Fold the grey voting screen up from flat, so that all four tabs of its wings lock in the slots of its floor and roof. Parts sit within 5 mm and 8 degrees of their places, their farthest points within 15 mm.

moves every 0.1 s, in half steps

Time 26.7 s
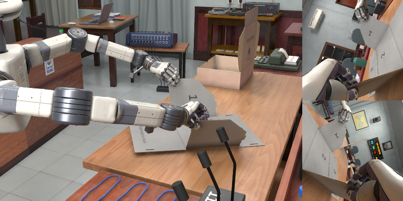C521 R540637552564571530504458591001t515541621i520555624m504558624r488558621l472559609e447586471 L525637669571570489471543586000t516458622i521445625m504443623r487441620l473444609e409588695

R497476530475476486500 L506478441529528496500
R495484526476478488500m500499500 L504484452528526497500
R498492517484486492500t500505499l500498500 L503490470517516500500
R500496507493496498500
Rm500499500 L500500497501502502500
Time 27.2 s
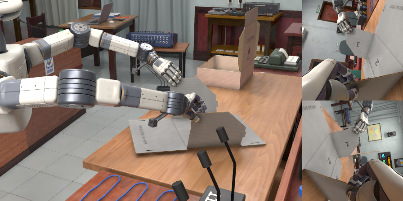C521 R539634557566570528488473596002t515539623i520554624m504558624r488558621l472556609e449578478 L526634659570570490487527595000t516458622i522445625m504445624r487441620l472446609e414582690

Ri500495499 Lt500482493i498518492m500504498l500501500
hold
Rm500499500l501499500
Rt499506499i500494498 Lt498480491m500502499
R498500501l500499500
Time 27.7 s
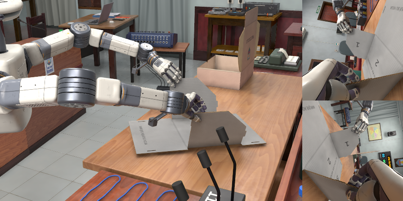C521 R539633557566570528488473596002t515539623i520553625m504556624r488558621l473555609e449578478 L526633659570570489488527596000t518459623i528447625m504446623r487441620l472447609e414582690

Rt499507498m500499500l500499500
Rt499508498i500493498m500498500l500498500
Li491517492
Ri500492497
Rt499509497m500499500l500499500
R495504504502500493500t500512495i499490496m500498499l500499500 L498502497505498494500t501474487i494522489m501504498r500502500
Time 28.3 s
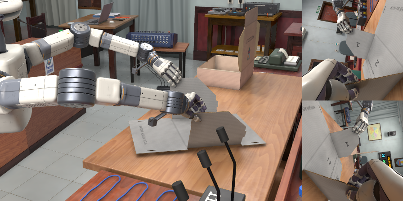C521 R539633557566570528488473596000t515539624i521553625m504554624r488558621l473552609e449578478 L526633659570570489488527596000t516459623i525446625m504445623r487441620l472447609e414582690

R489512508508502481500t500517493i499488495m500497499 L493502488511494482500t502472486i494523488m501505498
R481512514510504470500t500515494 L486502481513492470500t503471485i496524487m500506497l500501500
R476504518505506464500t500516494i499487495 L481500482507494462500r501502500
R474498522498506461500t501520492i498485494m501496498r500499500 L478504487503494460500
R472502523493506460500t501522490i498485493 L475506494506494461500i499523488m501507497r500502500
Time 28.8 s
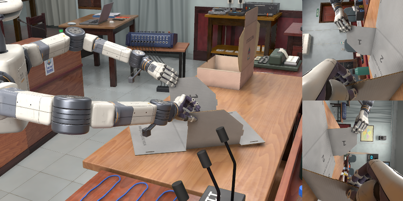C521 R535634561581551528485472595000t515540624i522552625m504553624r488558621l473552609e445594468 L523633655586552498488524596000t513458623i520447625m504445624r488443621l472447609e405590698

R470508517496506461500t501523490i498484493m500495498l500499500 L472510493507496462500
R468514507500504463500t502524489r500499500 L470512490507498462500
R466520498503502470500t502528486i494483492m500494497r500498500 L467514492504498469500t507471485r500503499
R465522494500498480500t503533483i492482491m501494497 L465516496504500479500
R464522495498494491500t503534482i493481490r500497499 L463516498502506493500
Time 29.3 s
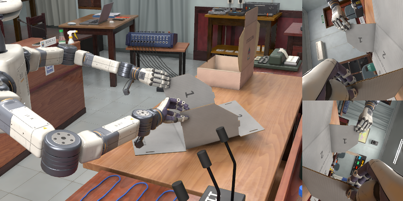C521 R527634562593526525481478596000t514540624i523552625m504552624r488555621l473551609e438618462 L515634654597526502492521597000t513459623i520447625m505445624r487444621l472447609e393609704

R459520495495490504500t505533483i496479489m501493496 L458516494502510503500
R455516496494490512500 L454518492502512513500
R454518495493488518500 L452518493502512519500
R465516496493490518500 L462516496502510519500
R482512499 L480512497
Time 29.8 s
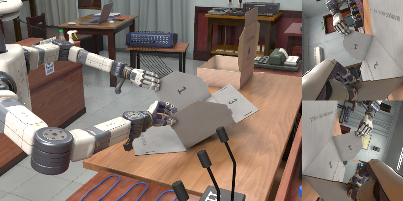C521 R516637560589533531474481595000t513541623i521552625m505552623r488554620l473551609e434610457 L504636653594533495499519598000t513459623i520447625m505446623r487445620l472447609e386603707

hold
Rt508532483i498478488r501499500
hold
R496508501t508531484i498478489m500493497r500499500 L496508498t508472486m500505498
R478518501498496507500t507530485i498479489m500494497 L480518493506500508500t508473487i499522489
R458530504493492510500t507529486 L460530487512500513500
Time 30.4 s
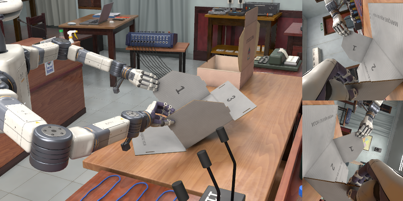C521 R514638560588535531474481595000t513541623i521553625m505553623r488553620l473551609e434608456 L502637652593535495499517599000t513459623i520447625m505446623r487445620l472447609e385601708

R442540509487494512500t508528487i498480490m500494498 L446542481515500516500t508475488i499521489m500504498
R438548514481498514500t508527487l500499499 L442550479514500519500l501502499
R439556518479504516500i499481491m500495498 L444558475513498520500
R444562522479508516500 L449562475512494519500t507475488i499520490m500503499
R450564523481512514500i498482491 L455566473509492518500l500501500
